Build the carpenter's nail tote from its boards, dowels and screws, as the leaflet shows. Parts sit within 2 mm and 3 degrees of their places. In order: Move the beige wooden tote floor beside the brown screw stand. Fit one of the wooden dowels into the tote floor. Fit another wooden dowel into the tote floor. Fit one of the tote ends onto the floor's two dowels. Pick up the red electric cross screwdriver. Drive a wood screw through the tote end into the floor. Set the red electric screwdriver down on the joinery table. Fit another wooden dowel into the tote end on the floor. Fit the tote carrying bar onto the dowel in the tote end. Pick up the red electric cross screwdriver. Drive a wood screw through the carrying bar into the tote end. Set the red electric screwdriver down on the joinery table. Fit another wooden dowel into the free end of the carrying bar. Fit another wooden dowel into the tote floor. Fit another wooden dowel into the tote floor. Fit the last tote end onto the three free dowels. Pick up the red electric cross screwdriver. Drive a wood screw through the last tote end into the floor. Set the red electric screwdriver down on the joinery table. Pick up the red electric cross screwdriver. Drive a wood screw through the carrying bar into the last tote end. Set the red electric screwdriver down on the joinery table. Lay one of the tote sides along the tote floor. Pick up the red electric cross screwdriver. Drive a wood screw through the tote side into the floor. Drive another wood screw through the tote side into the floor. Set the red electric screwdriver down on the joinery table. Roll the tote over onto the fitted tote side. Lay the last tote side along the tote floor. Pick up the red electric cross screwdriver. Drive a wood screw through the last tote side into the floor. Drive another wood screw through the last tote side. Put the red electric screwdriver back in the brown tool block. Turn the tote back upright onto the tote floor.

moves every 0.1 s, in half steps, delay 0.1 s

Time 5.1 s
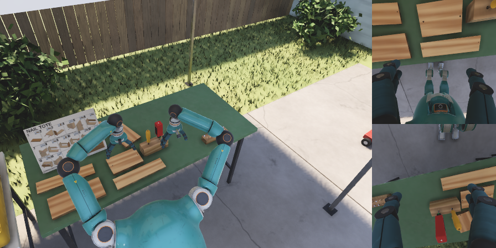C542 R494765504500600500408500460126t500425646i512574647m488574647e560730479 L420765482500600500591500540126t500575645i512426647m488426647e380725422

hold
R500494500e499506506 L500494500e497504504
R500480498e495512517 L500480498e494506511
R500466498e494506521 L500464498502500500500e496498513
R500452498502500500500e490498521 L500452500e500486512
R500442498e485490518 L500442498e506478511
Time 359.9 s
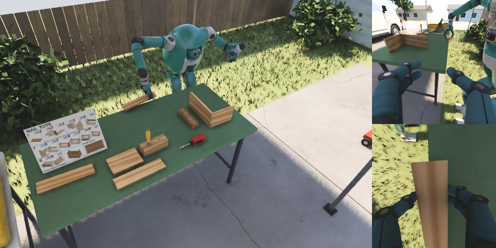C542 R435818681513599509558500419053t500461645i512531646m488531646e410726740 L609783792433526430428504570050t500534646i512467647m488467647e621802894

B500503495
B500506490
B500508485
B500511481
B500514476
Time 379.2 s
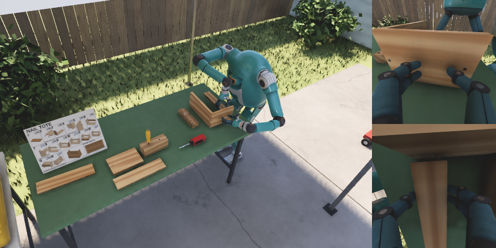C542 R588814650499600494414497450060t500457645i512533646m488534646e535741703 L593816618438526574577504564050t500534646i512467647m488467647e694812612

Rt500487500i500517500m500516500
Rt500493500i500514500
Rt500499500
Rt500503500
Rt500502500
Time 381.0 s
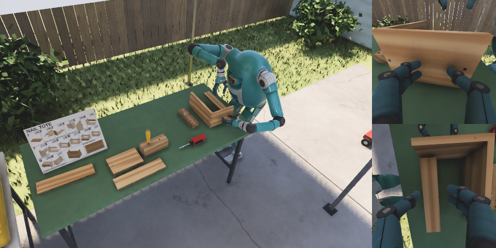C542 R579780660511596474413497450048t500467645i512531646m488532646e521726734 L593816618438526574577504564050t500534646i512467647m488467647e694812612

R462422546478500486500
R459440550478500486500
R459462550474498483500e497520627
R459480550471498481500e507530639
R457496551469500480500
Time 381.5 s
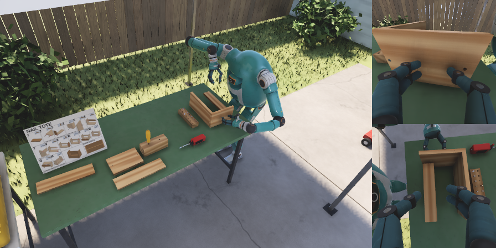C542 R569763673525585454414498450050t500466645i512532646m488533647e519729768 L593816618438526574577504564050t500534646i512467647m488467647e694812612

R456508555469500480500
R456520553469498480500
R459530550470498483500
R461548548474500485500
R462566546478500488500
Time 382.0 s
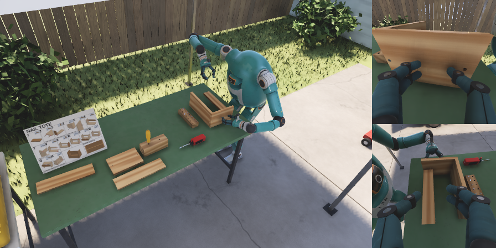C542 R558767686539563433414499450050t500466645i512532646m488533647e532737802 L593816618438526574577504564050t500534646i512467647m488467647e694812612

R464586545480498488500
R467596541480498488500 L500500500
R469600539480498488500
R471602540480498488500
R473602540480498488500
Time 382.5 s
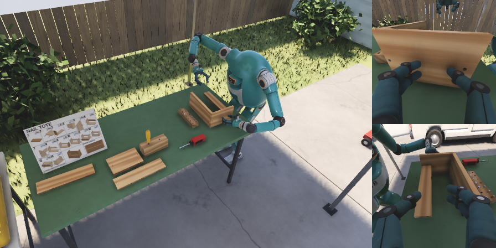C542 R548790696546543422414500449050t500466645i512532646m488533647e539746812 L593816618438526574577504564050t500534646i512467647m488467647e694812612

R473598538480500488500e523608518
R479584531483500491500e532618516
R486572520487500492500e532606505
R497552504e521580495
R504534489e514556492
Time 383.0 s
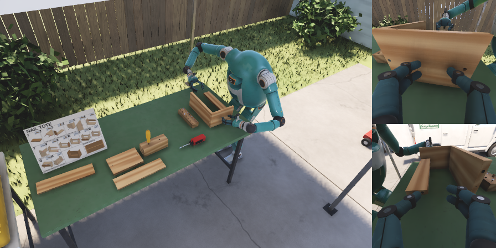C542 R542812704549526417414500449050t500466645i512532646m488533647e546773815 L593815619438526574577504564050t500534646i512467647m488467647e694812612

R506518489
hold
hold
R500500500
hold
R503500492 L500500502
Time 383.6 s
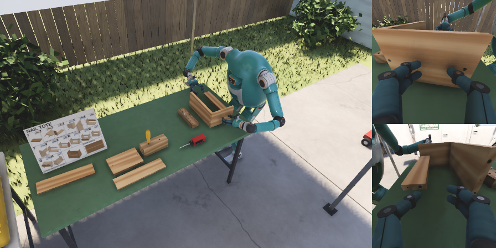C542 R543815702549526417414500449050t500466645i512532646m488533647e547777814 L593816618438526574577504564050t500534646i512467647m488467647e694812612

R506498487e501516492 L497500504
R507498483e503520492 L497500504
R507498485e501518492 L497500504
R506500487e499512494
R506500491e499506496
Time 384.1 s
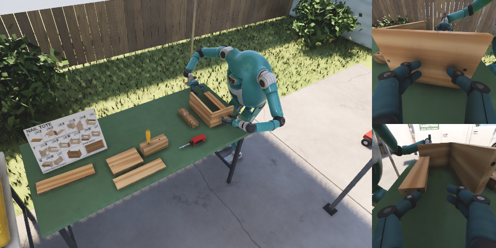C542 R545815699549526417414500449050t500466645i512532646m488533647e547781813 L592816619438526574577504564050t500534646i512467647m488467647e693813612

R503500494e499502496
Re500500498 Lt500500499
hold
hold
hold
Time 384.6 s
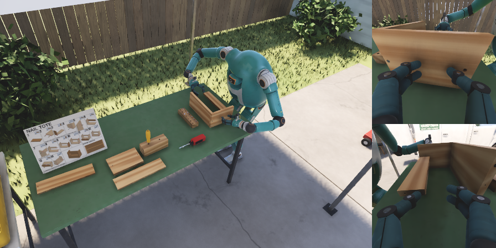C542 R545815698549526417414500449050t500466645i512532646m488533647e547781812 L592816619438526574577504564050t500534645i512467647m488467647e693812612

R503498496 L497500506
R505498493 L494500509
R506500489 L494500511t500501501
R508500487498500500500 L492498513
L492498513t500503502
R506500491 Lt500505502
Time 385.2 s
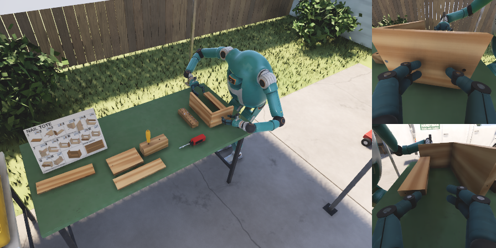C542 R545815697550526418415500448049t500467645i512532646m488533647e547781811 L592816619438526574577504563047t500531644i512467647m488467647e693812612

hold
Rt500498502 Lt500507503
hold
Rt500497502 Lt500508503
R508500489 L491500515t500508502
R511500486 L488500520t500509502
R516500480 L486500524
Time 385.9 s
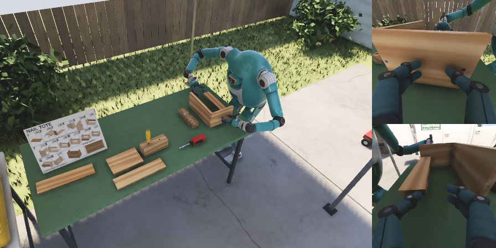C542 R545815697551526418415500447049t500467645i512532646m488533647e546781811 L592816619438526574578504563048t500532645i512467647m488467647e693812611

R518500477t500496501 L485500530t500510502
R519500473t500496502 L482500533
Rt500495502 Lt500512503
Lt500514503
Lt500515503
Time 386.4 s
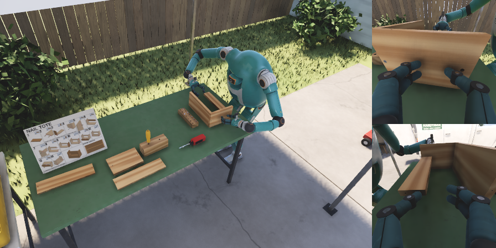C542 R546815696552526419416500446049t500466645i512532646m488533647e546782810 L591816621439527575578504562045t500529644i512467647m488467647e692812611

Rt500496503 Lt500516503
Lt500517503
Lt500518504
Lt500518504
Rt500499502 Lt500519504
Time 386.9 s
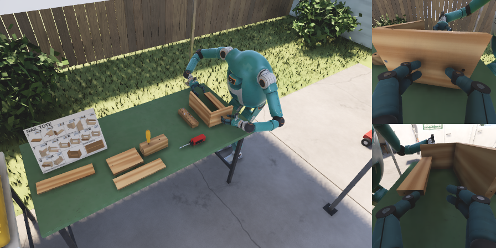C542 R546815696553526419416500446053t500463646i512532646m488533647e545782810 L591816620439527575578504562047t500531644i512467647m488467647e692812611

Rt500500502 Lt500518503
R519502473t500501502 L484500532
R521502469t500502502 L481500537
R522500467
R500500500500500500500t500503502 L500500500500500500500
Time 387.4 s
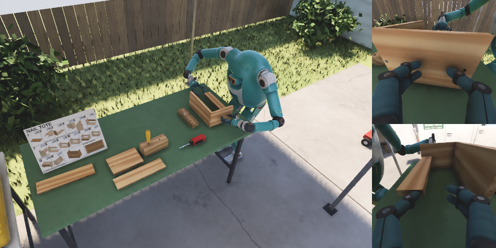C542 R546815696553527420417500445053t500463646i512532646m488533647e545782809 L591815621440527575579504561049t500533644i512467647m488467647e692812611

Rt500504502
Rt500503500 Lt500504501
Rt500501498 Lt500491499
Lt500488499
Lt500487499
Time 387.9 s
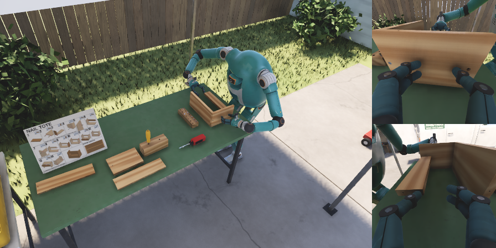C542 R546815696554527420417500444050t500466646i512532646m488533647e545782809 L592815621441527576579504561058t500542647i512467647m488467647e692812610

Lt500489499
Lt500492499
R497500504 L501500496t500494499
R497500506 L503500494t500496499
R495500507 L506500491t500500499
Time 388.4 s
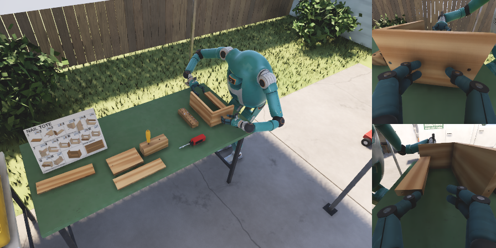C542 R546815696553527420417500445050t500466645i512532646m488533647e545782810 L592815620440527575579504562046t500530645i512467647m488467647e692812611

R495500507 L506500491t500503500
R497500508 L505500493t500504501
R497500508 L503500492
R497500506 L503500494
Lt500501500
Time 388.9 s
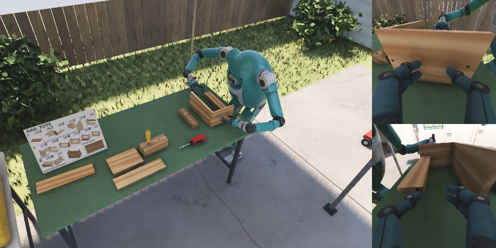C542 R545815698553527419417500445050t500466645i512532646m488533647e546781811 L593815618440527575579504562050t500534646i512467647m488467647e693811610

hold
hold
R495500507
R492500513
R491500517
R493500515
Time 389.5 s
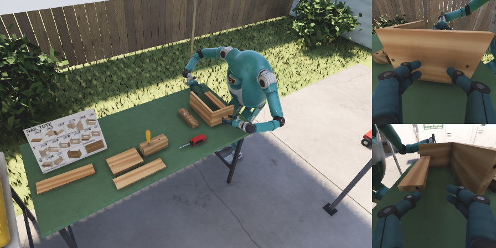C542 R544815700553527420417500445050t500466645i512532646m488533647e547781812 L593815618440527575579504562050t500534646i512467647m488467647e693811610

R496500510
hold
hold
L509492485t500504500i500496500m500496500
L514484468498500500500t500508500i500492500m500492500
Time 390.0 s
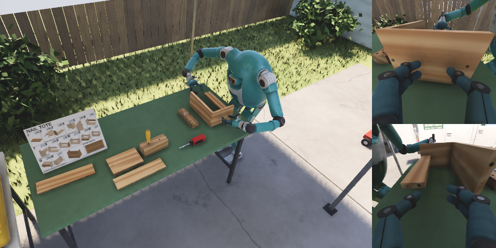C542 R543815702553527419417500445050t500466645i512532646m488533647e547780812 L593815618440527575579504562050t500534646i512467647m488467647e693811610

L504480462489502502500i500493500
L487478467479506506500
L472476471470508507500
L464474472466508508500
L462476473464508510500
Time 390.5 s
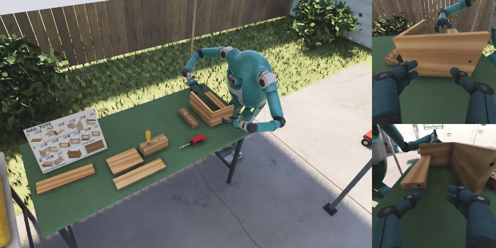C542 R543815702553527419417500445050t500466645i512532646m488533647e547780812 L591810609442537572581517556065t500542646i512460647m488460647e687805601

L464478476464508508500
L462478473464508508500
L462478473464508508500
L462482473466510508500
L462484473466512506500
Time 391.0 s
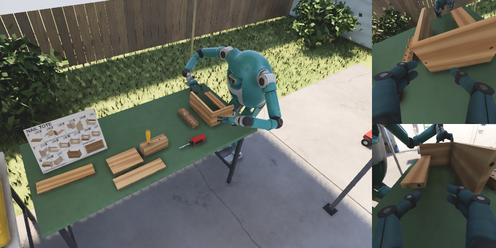C542 R543815702553527419417500445050t500466645i512532646m488533647e547780812 L581804601444555561583540540065t500542646i512460647m488459647e677798591

L462488475467514504500
L462488475467516502500
L464490474467516502500
L462490475467516504500
L462494475465516504500
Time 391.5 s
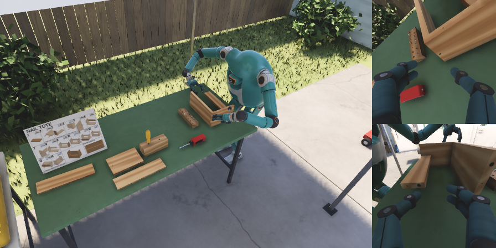C542 R543815702553527420417500445050t500466645i512532646m488533647e547780812 L570801594449571550585552513065t500542646i512460647m488459647e664789584

L462496475465516502500
L462498475467518501500
L462500475470520499500
L462502473470520497500
L462504475470520497500
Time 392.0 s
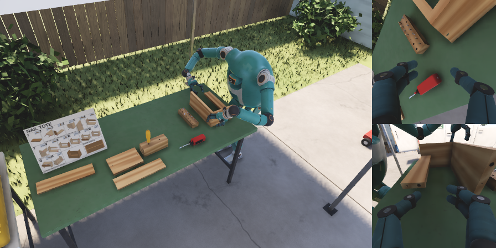C542 R543815702553527420417500445050t500466645i512532646m488533647e547780812 L560801586457583534584551482065t500542646i512460647m488459647e651781581

L462504475470522497500
L462506475470522497500
L462508475470520497500
L462512475470522497500
L462514475471524493500
